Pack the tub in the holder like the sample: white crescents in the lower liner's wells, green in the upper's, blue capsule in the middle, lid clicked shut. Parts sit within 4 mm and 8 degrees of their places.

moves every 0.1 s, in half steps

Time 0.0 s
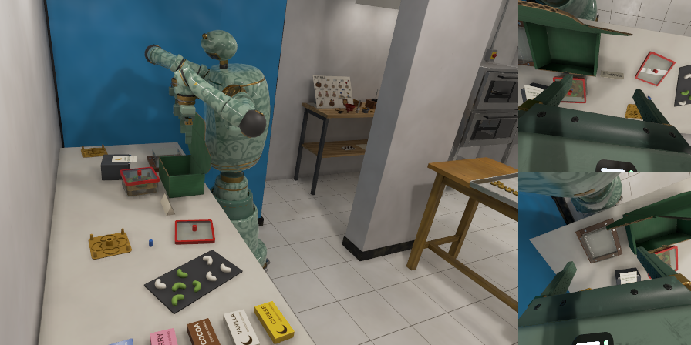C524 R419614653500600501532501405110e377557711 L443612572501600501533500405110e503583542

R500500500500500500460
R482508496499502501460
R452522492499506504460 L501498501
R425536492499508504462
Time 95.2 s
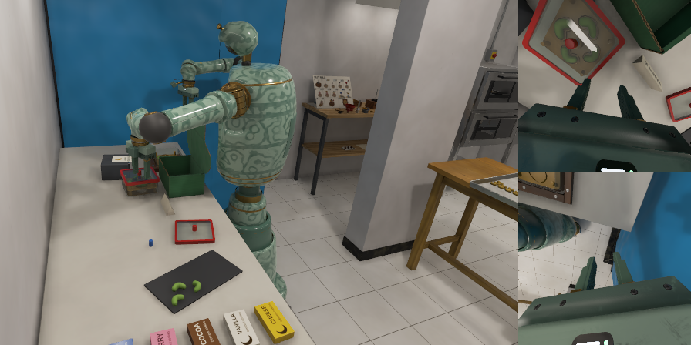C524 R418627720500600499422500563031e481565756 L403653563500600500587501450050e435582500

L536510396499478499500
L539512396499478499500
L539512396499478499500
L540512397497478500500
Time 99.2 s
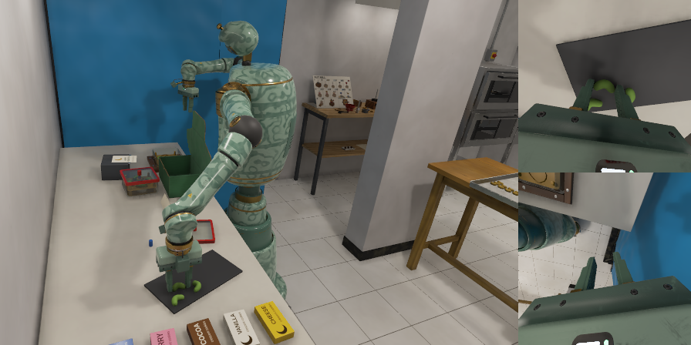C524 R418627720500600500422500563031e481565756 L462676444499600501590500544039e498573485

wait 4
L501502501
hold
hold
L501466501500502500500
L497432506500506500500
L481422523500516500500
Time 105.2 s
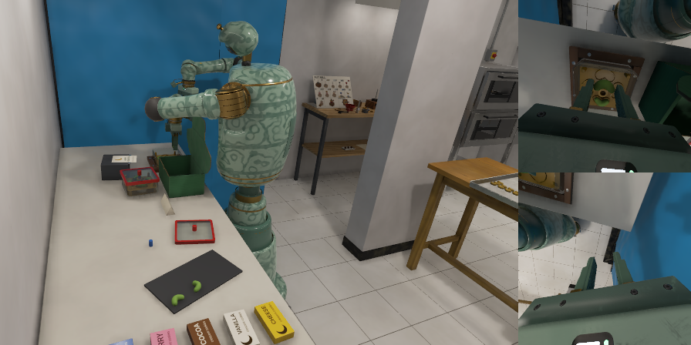C524 R418627720500600500422500563031e481565756 L414658660500600500534500406039e411592588

hold
L500516497
L501534496
L501540496
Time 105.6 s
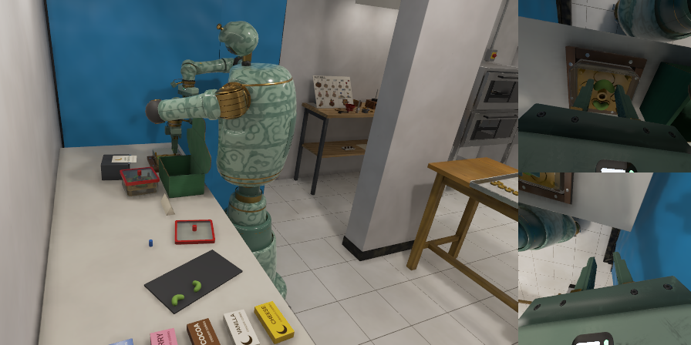C524 R418627720500600500422500563031e481565756 L414663659500600500534500406039e412594588

L501538499e511530500
L501532499
L501522499
L500516500500498500500
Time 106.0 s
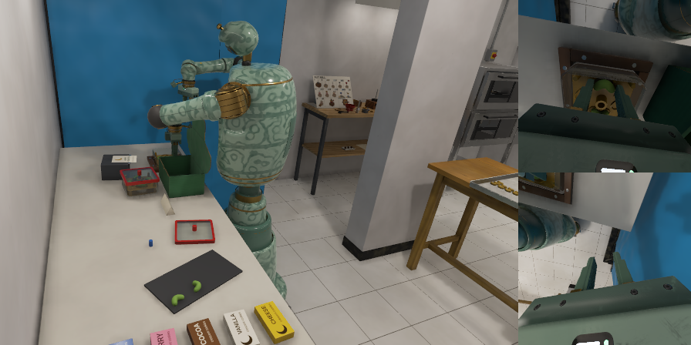C524 R418627720500600500422500563031e481565756 L414669659500600500534500406039e414599588

L500508500
hold
L501500499500500500507
hold
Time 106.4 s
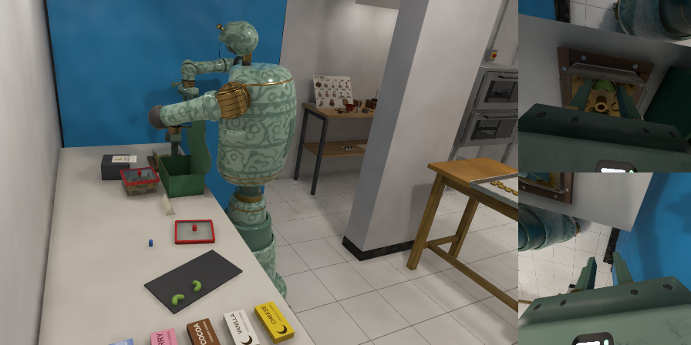C524 R418627720500600500422500563031e481565756 L414670659500600500535500406046e414600589

hold
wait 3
L499464499
L496428496
L487404490501502501500
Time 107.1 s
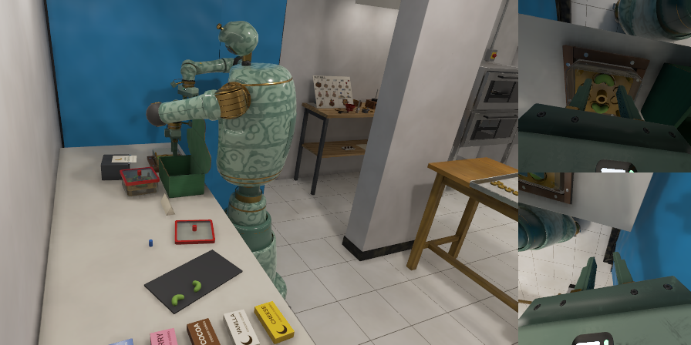C524 R418627720500600500422500563031e481565756 L414662659500600500535500406046e412595588

L478402479500502500504
L462418455
L451444433500502500500
L447476413
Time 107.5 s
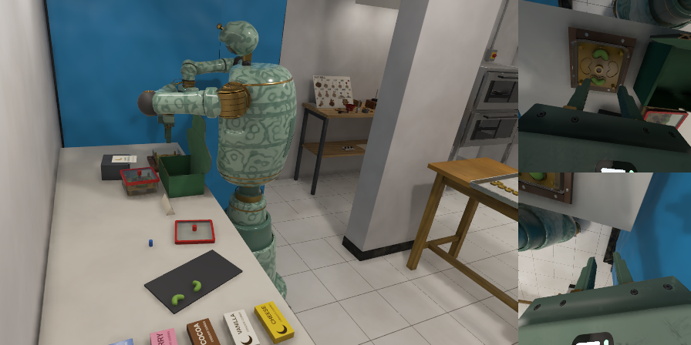C524 R418627720500600499422500563031e481565756 L406645650499600500534501406050e407584578

L454502400e488506408
L467514393499502499500e497516400
L478514393e504512398
L484514390e511508397
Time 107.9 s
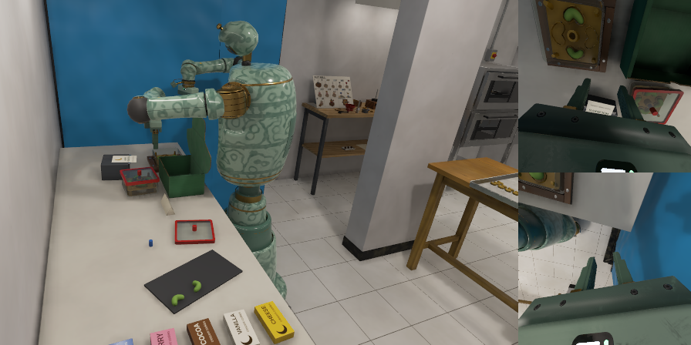C524 R418627720500600499422500563031e481565756 L398647628500600501532501405050e406586556

L488516388497502500500e518508398
L495516387
L502514388
L508512388500502500500
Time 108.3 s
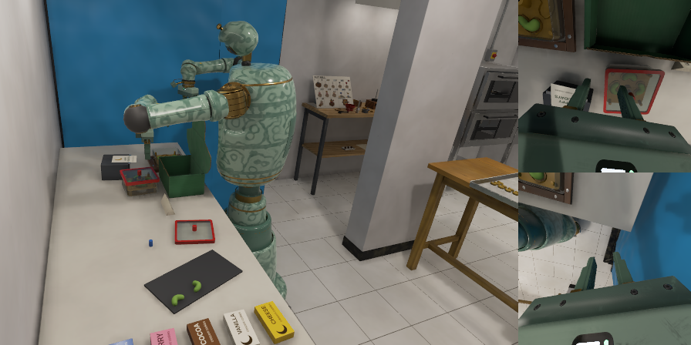C524 R418627720500600499422500563031e481565756 L397650604500600500531500405050e411587533

L513512388
L516512388
L518512389497502500500
L522512391
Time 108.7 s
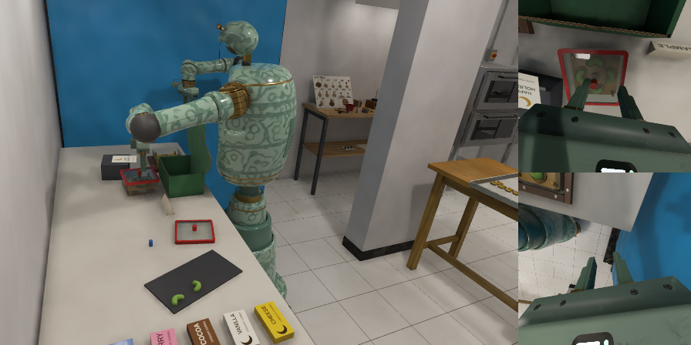C524 R418627720500600499422500563031e481565756 L400653579499600501530501405050e424587512

L529512392499502499500
L532512392
L533512393499502499500
L533510393
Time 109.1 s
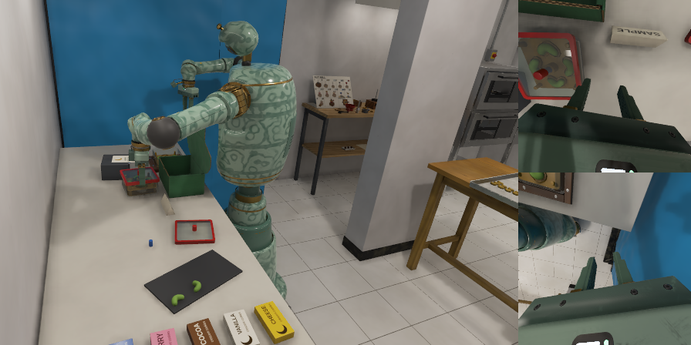C524 R418627720500600500422500563031e481565756 L406655556500600500528500404050e442583495

L536510393
L542510393499502499500
L546510397
L548510399
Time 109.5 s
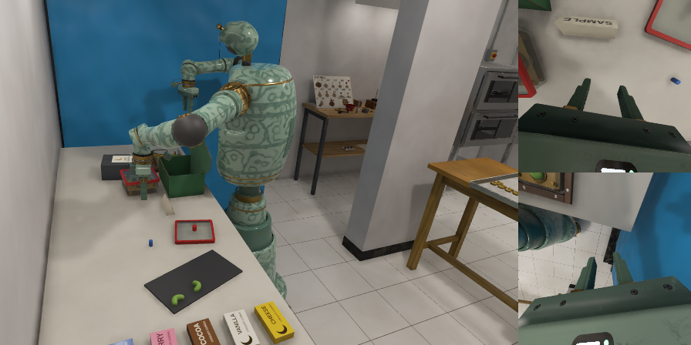C524 R418627720500600500422500563031e481565756 L415658533500600500528500404050e462575486

L548510399
L548510399
L550508401499502499500
L555508400e572468500
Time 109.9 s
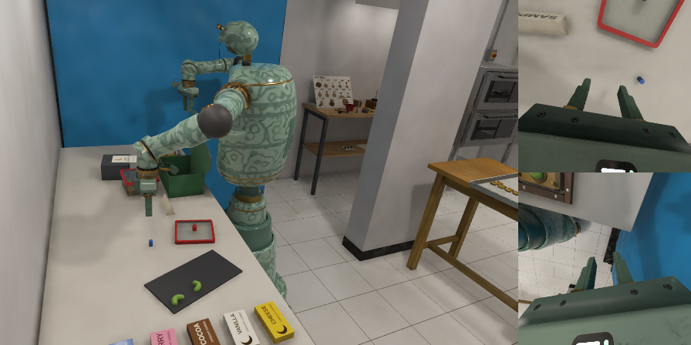C524 R418627720500600500422500563031e481565756 L424660514500600500528500404050e479566483

L558510403e569474503
L559510407
L560510405
L562510407
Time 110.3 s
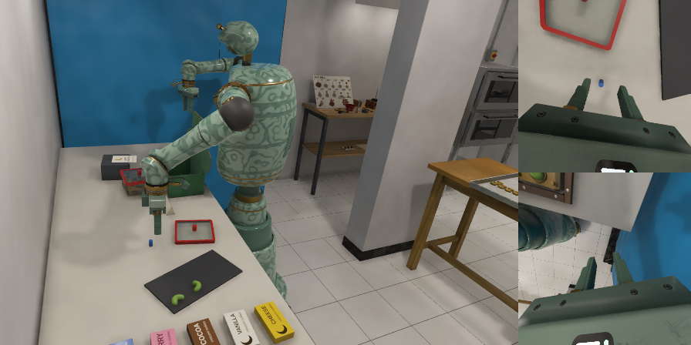C524 R418627720500600500422500563031e481565756 L436662493500600500527500404050e492561485

L563510408e544490509
L568510410e544498509
L568508412e537502508
L569508414e530506506
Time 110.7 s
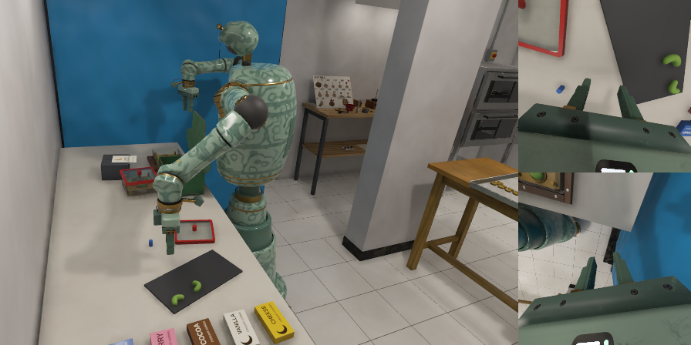C524 R418627720500600500422500563031e481565756 L451665471500600500527500404050e501560486

L572510414e530514506
L573510421e528520505
L574508426e526522505
L563508441e518520504
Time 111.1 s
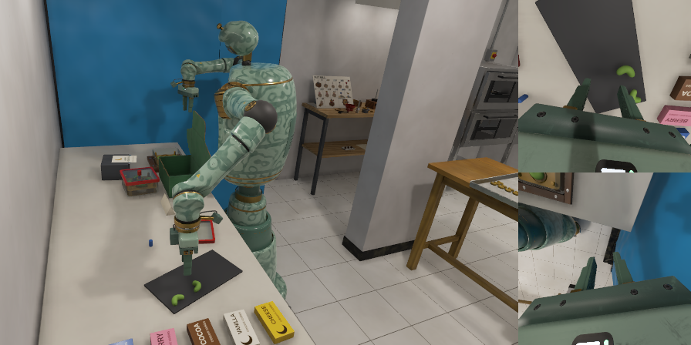C524 R418627720500600500422500563031e481565756 L467667453499600500527500404050e508563488

L547506457500500500500e514520503
L526502475e507512501
Le500502500
hold
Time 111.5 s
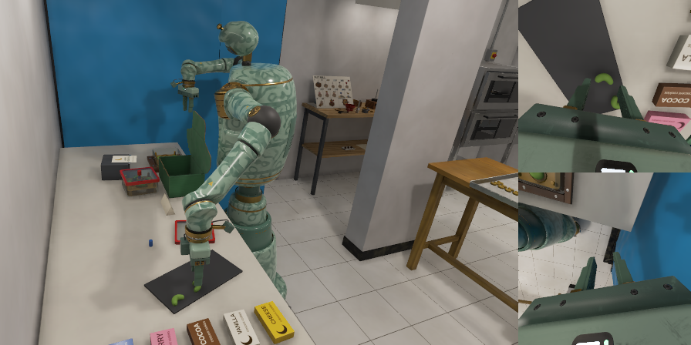C524 R418627720500600500422500563031e481565756 L473668447499600500527500404050e510566488

hold
hold
hold
L500516500500498500500
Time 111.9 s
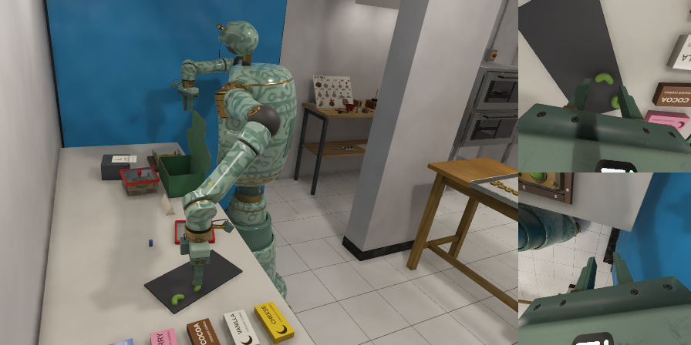C524 R418627720500600500422500563031e481565756 L473668447499600500527500404050e510566488

L500532500500496500500
L499534499
L500526500500498500497
L501516501500500500496
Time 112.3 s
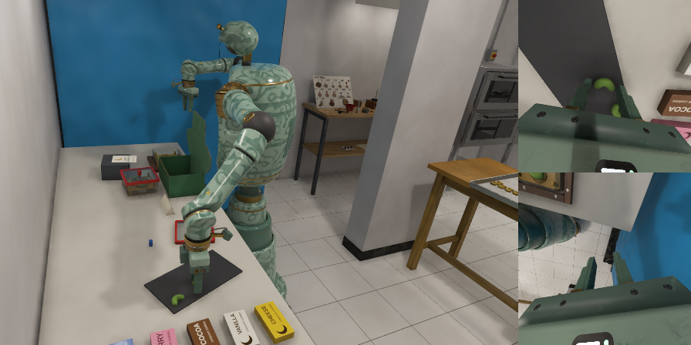C524 R418627720500600500422500563031e481565756 L473675447500600500529500404046e507570487

L500508500500500500500
L501504499500500500497
hold
L500500500500500500497
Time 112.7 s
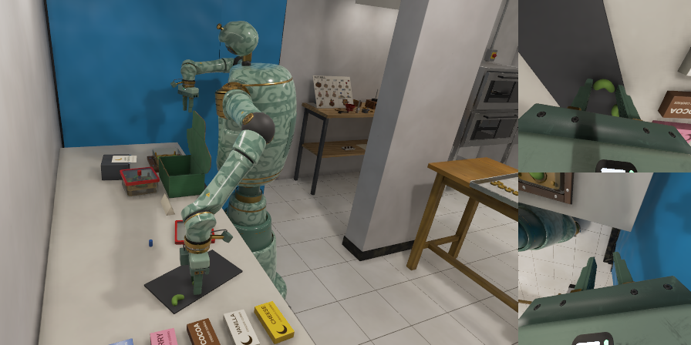C524 R418627720500600500422500563031e481565756 L473676447500600500529500404040e506571487

hold
L500498500500500500497
hold
L501500501
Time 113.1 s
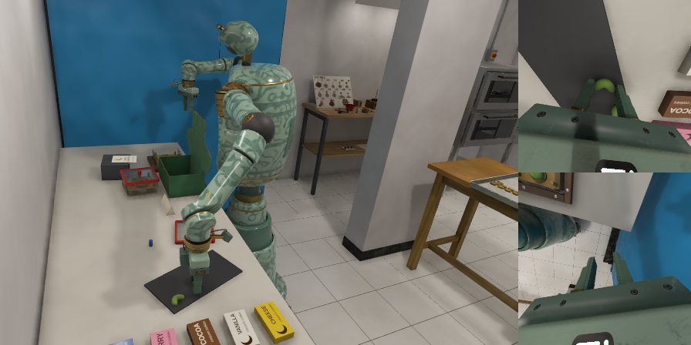C524 R418627720500600500422500563031e481565756 L473676447500600500529500404038e506571487

L500494500
L499466501500502500500
L493438507500506500500
L468436530500518500500e514458508
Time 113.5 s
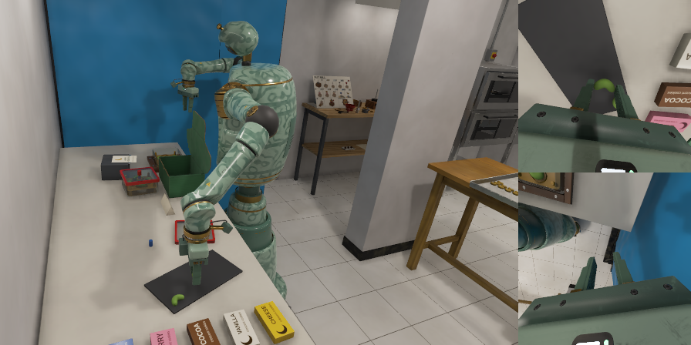C524 R418627720500600500422500563031e481565756 L472669447500600500527500404038e509566488

L440450553500528500500e503464506
L426470571500534500500e487474499
L425484578501534499500e482482496
L428490583500534500500e476490493
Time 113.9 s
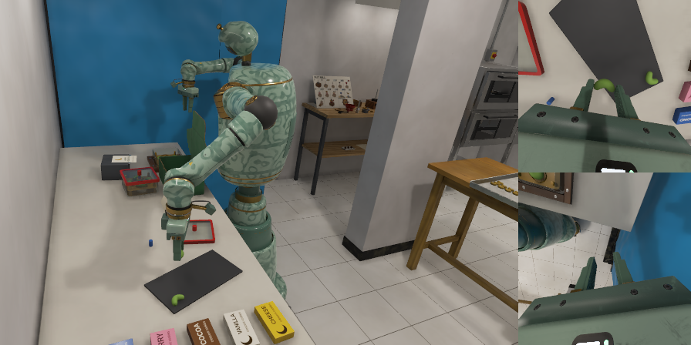C524 R418627720500600500422500563031e481565756 L458661461500600500504500400038e507560488

L431492589500534500500e472494492
L434492589500534500500e467500491
L435492590500534500500e463504489
L434492592501534501500e460510489
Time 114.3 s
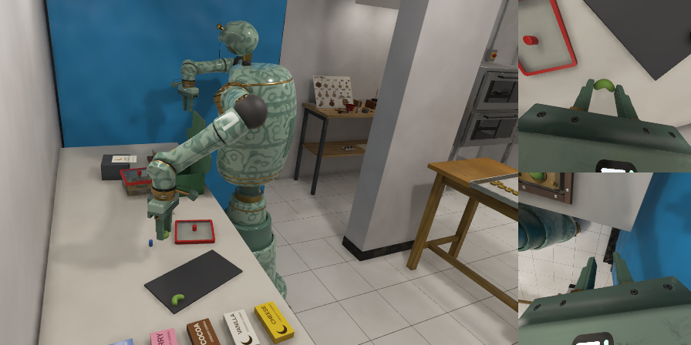C524 R418627720500600500422500563031e481565755 L442659484500600499475499403038e500559486

L438492590503534500500e453516488
L441492593501534499500e447518488
L444492596500534500500e439522491
L445494597500534500500e438528493
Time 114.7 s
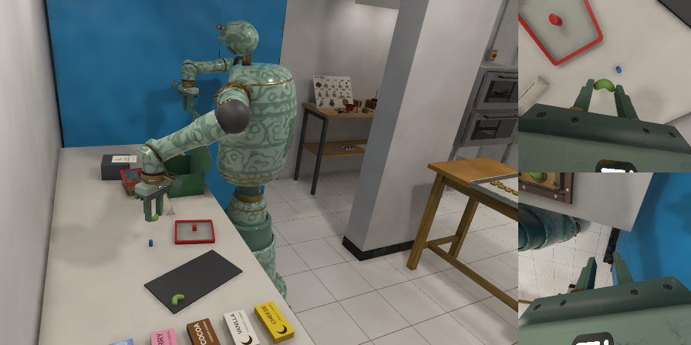C524 R418627720500600500422500563031e481565755 L429658504500600500451500413038e489563484

L445494597501534501500
L445492597501532501500
L447492599500532500500
L451492600500534500500
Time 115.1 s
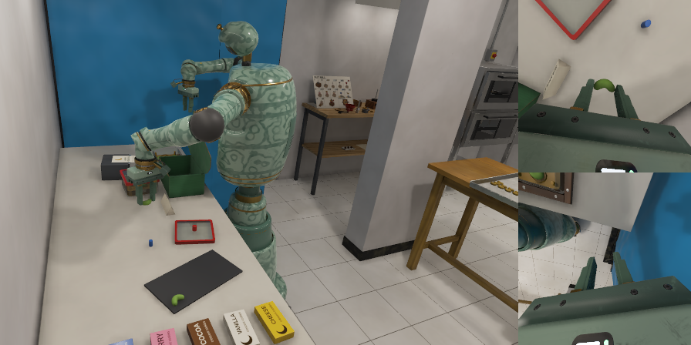C524 R418627720500600500422500563031e481565756 L418656525500600499431500428038e472571484

L457492603500534500500
L458492604501534501500
L458492604503534500500
L458492604501534499500e403532546
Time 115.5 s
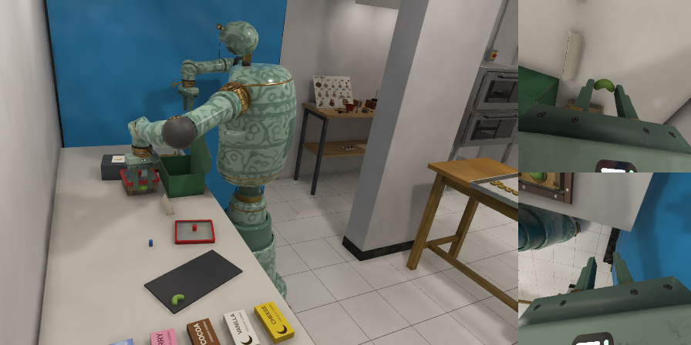C524 R418627720500600500422500563031e481565756 L409654548500600500414500449038e452580490

L458492604500532500500
L464492604501530501500
L470492607501526501500
L474490608500516500500
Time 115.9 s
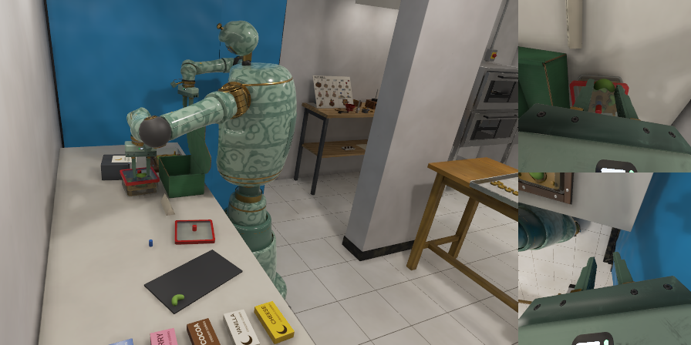C524 R418627720500600500422500563031e481565755 L401653571500600500405500468038e432586503

L475490609
L475490609501500501500
L477492608
L487490609
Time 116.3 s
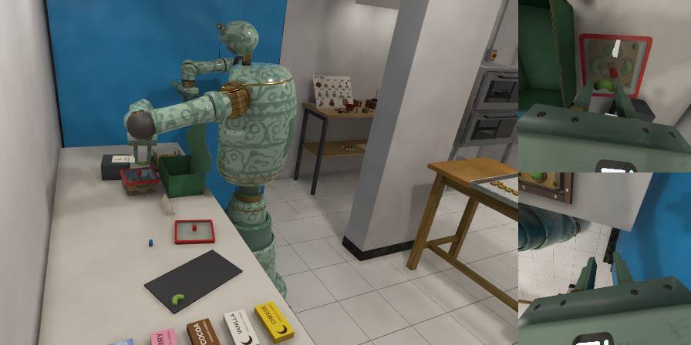C524 R418627720500600500422500563031e481565755 L396651592500600499405500469038e416588523

L496488610
L501490612
L502490610
L509488609503500500500
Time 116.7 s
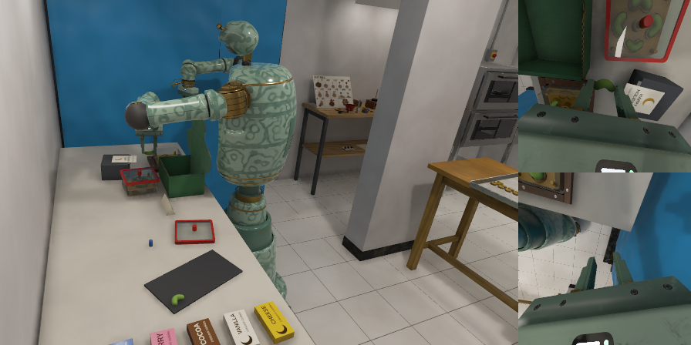C524 R418627720500600500422500563031e481565755 L396649619500600499405500469038e407588545

L518488606
L530488604
L542492601
L548512585
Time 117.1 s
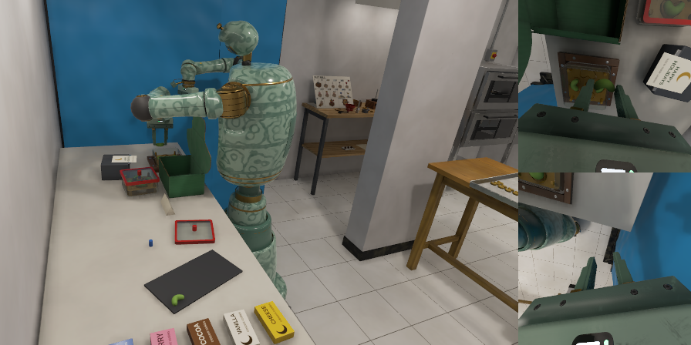C524 R418627720500600500422500563031e481565755 L403647641500600500405500469038e406586567

L549534567
L535548539
L516552515
L506534503
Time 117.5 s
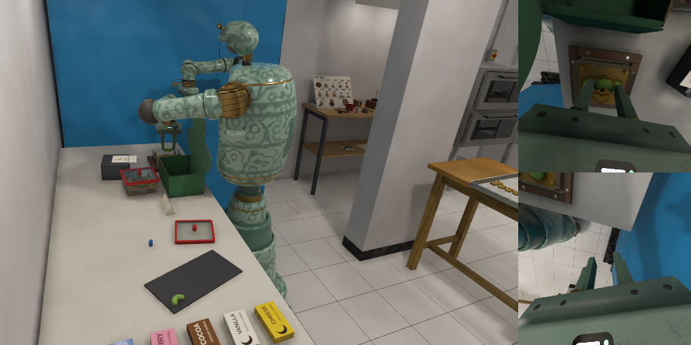C524 R418627720500600500422500563031e481565755 L409657649500600500405500469038e408592577

hold
hold
hold
L501518496
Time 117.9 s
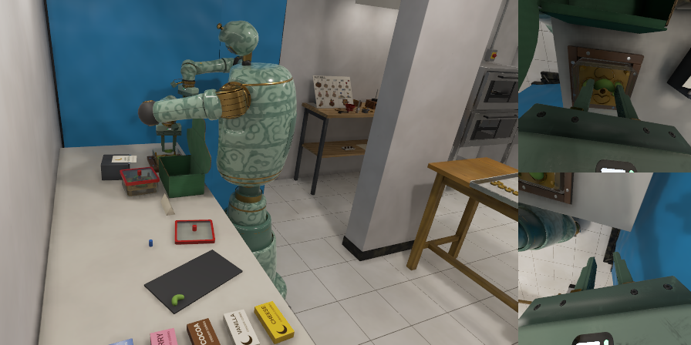C524 R418627720500600500422500563031e481565755 L409658649499600500405500469038e409593577

L503534494499498499500
L503540494
L501538499
L501530499
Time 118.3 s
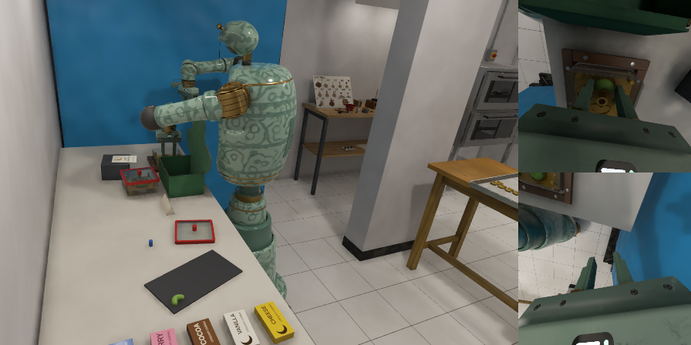C524 R418627720500600500422500563031e481565756 L410667648500600499405500468038e410598577

L501522499
L500514500
L500508500
L501504499
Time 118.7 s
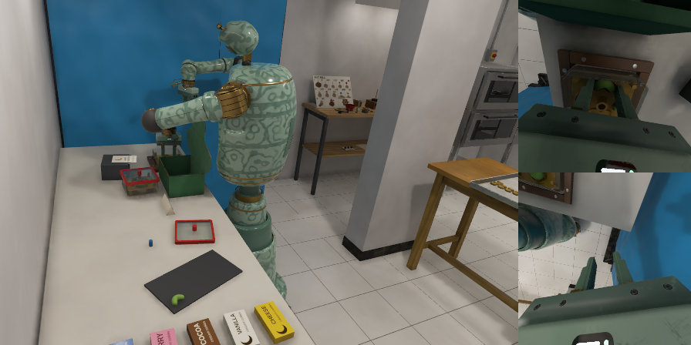C524 R418627720500600500422500563031e481565756 L410669648500600500405500468038e411600577

L501500499500500500508
hold
L500500500
hold
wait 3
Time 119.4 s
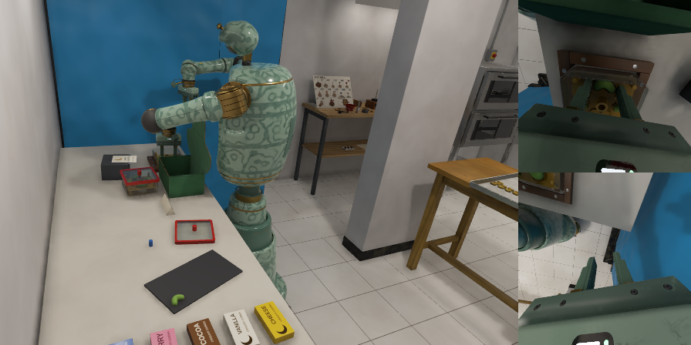C524 R418627720500600500422500563031e481565755 L410670648500600500405500468046e411600577

L500466497
L500430494
L495410485501494501500
L492404470500490500503
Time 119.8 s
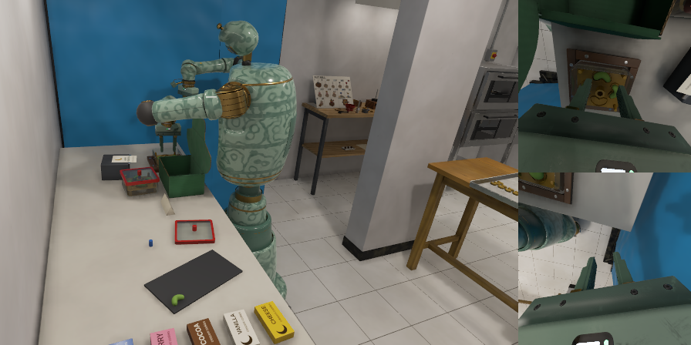C524 R418627720500600500422500563031e481565755 L409655645500600500406500465048e408592574

L488418446500486500500
L484440424500486500500e486460422
L483470406499486499500e494482408
L485496394499484499500
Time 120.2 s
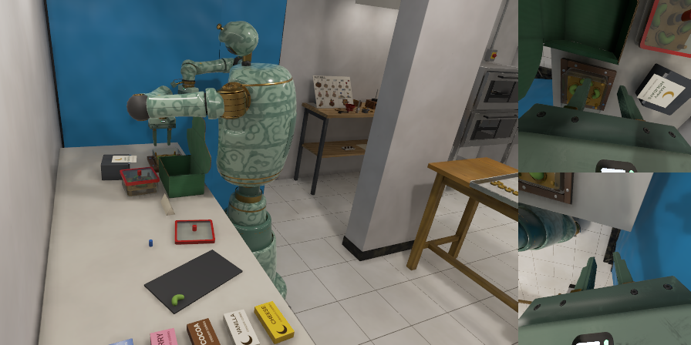C524 R418627720500600500422500563031e481565756 L406644628500600500411500455049e405583559

L488508391499484499500
L491512391499486499500
L496514391499486501500
L499514388499484501500
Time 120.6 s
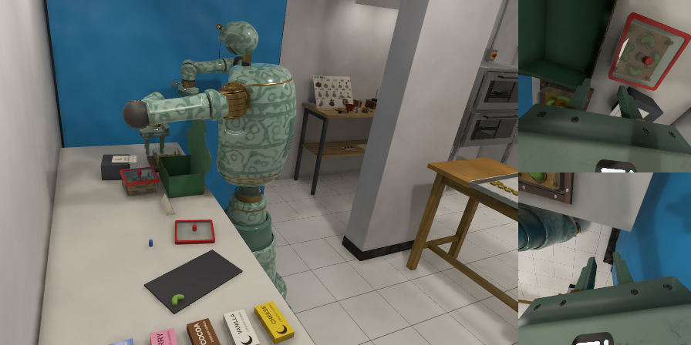C524 R418627720500600499422500563031e481565756 L404647605499600501416500445049e409583536

L499514391499484499500
L501514390499484499500
L505512391499484499500
L511512391497486500500
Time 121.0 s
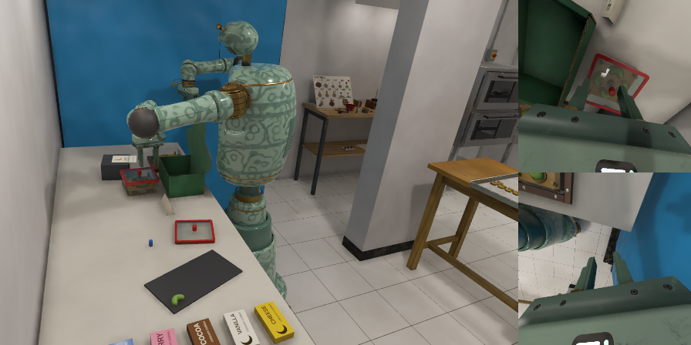C524 R418627720500600499422500563031e481565756 L404650581500600500423500436049e421583514

L513512394497486500500
L513512394500486500500
L515512392500484500500
L518512392497484500500
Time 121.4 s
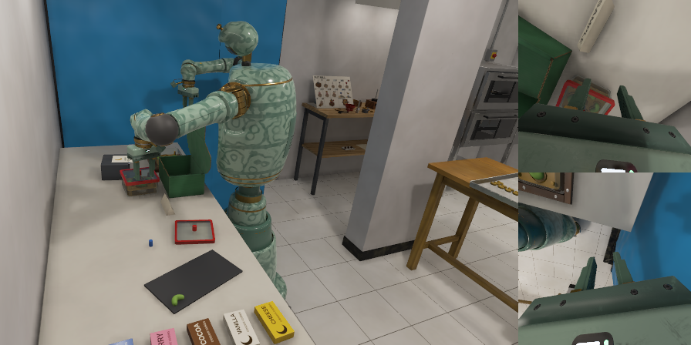C524 R418627720500600500422500563031e481565756 L408652558500600501431500427049e438581497

L522512393499486499500
L525510393499486499500
L528510396499484499500
L526512395499484501500
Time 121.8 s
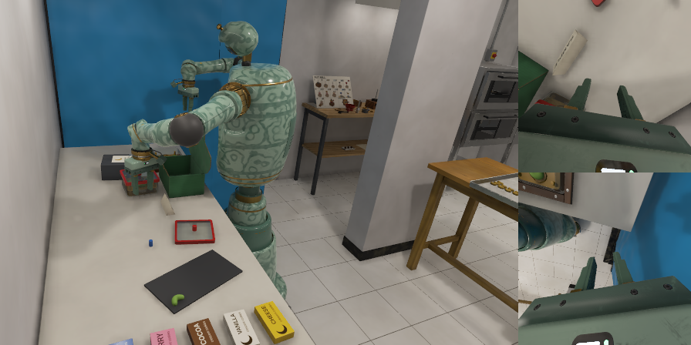C524 R418627720500600500422500563031e481565756 L413655536500600500440500420049e458577487

L529512395499486501500
L532510398499486499500
L533510399499488499500
L538512400500492500500
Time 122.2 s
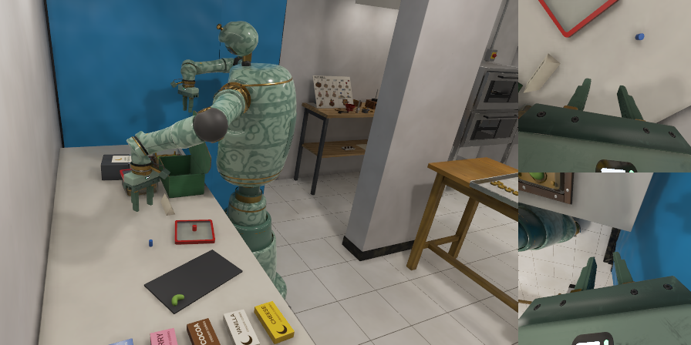C524 R418627720500600500422500563031e481565756 L419658513500600500448500415049e474570484

L539510399
L539510399e555484500
L542510402e551490502
L546510403499500499500e544490503
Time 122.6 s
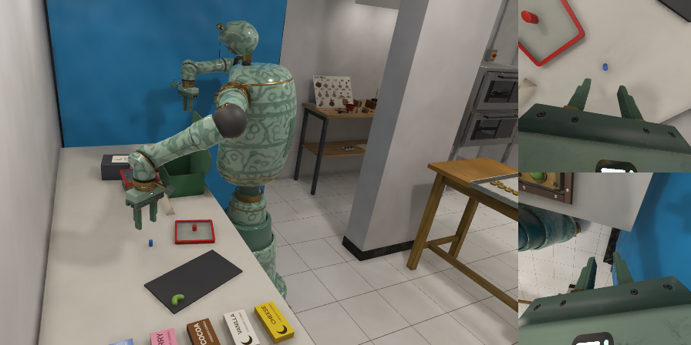C524 R418627720500600500422500563031e481565756 L428660491500600501449500414049e487566483

L548510404e535490504
L548510407e534494505
L549510406e527502504
L550512404e520506502
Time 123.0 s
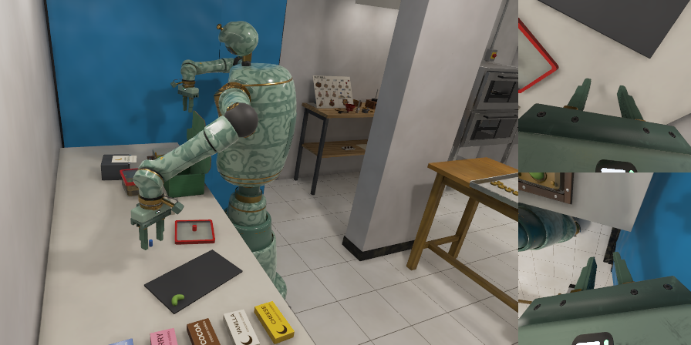C524 R418627720500600500422500563031e481565756 L438663471500600500449500414049e494565484

L553510407500500500500e517504502
L556510410e517510502
L558510411e513518501
L559512413
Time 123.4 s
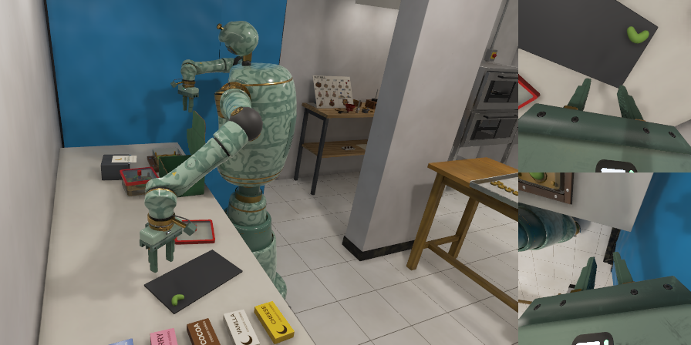C524 R418627720500600500422500563031e481565756 L450666450500600500449500414049e497568485

L561512417
L558510422
L550508437
L537504455
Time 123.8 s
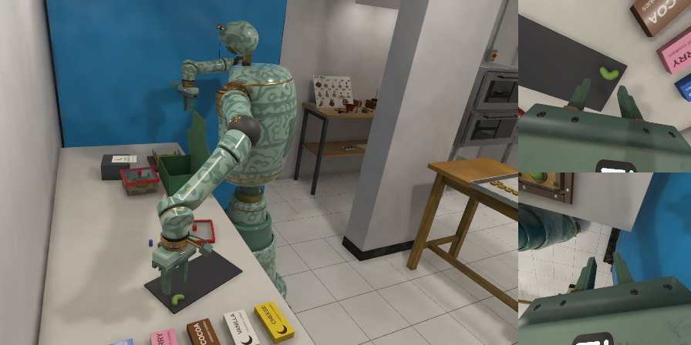C524 R418627720500600500422500563031e481565756 L462668435500600500449500414049e497573485

L521502476
hold
hold
L500500500500500500500
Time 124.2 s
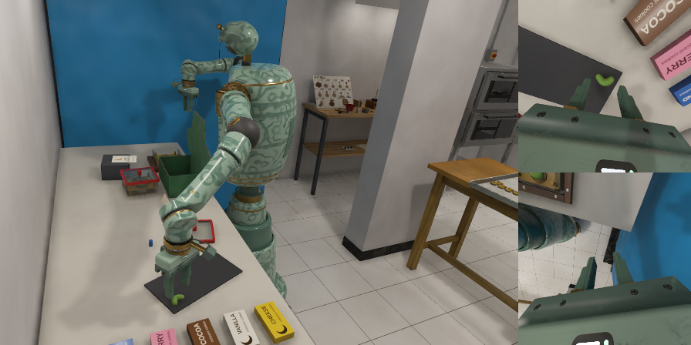C524 R418627720500600500422500563031e481565756 L463668433500600500449500414049e496575484

hold
hold
L500516500
L500532500500498500500
